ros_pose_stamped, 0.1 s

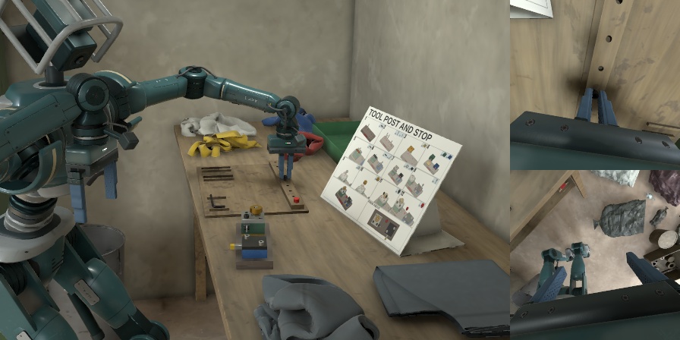R 290 -331 1059, 0 0 -100, 0 -100 0, 110. L 467 523 844, -2 1 -100, -92 -38 2, 12. Base. Camera 857 -1369 1519, -24 92 -32, 97 25 0
right_pose: {position: {x: 0.2896, y: -0.3310, z: 1.0588}, orientation: {x: -1.000, y: 0.000, z: 0.000, w: 0.000}}
right_gripper: {position: 0.1100}
left_pose: {position: {x: 0.4665, y: 0.5227, z: 0.8444}, orientation: {x: 0.831, y: -0.556, z: -0.013, w: 0.004}}
left_gripper: {position: 0.0120}
base: {forward: 0.0000, left: 0.0000, turn_left: 0.000}

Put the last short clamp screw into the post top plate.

right_pose: {position: {x: 0.2895, y: -0.3311, z: 1.0588}, orientation: {x: -1.000, y: 0.000, z: 0.000, w: 0.000}}
left_pose: {position: {x: 0.4649, y: 0.5085, z: 0.8624}, orientation: {x: 0.843, y: -0.537, z: -0.012, w: 0.004}}
left_gripper: {position: 0.0004}
base: {forward: -0.0001, left: -0.0001, turn_left: 0.000}
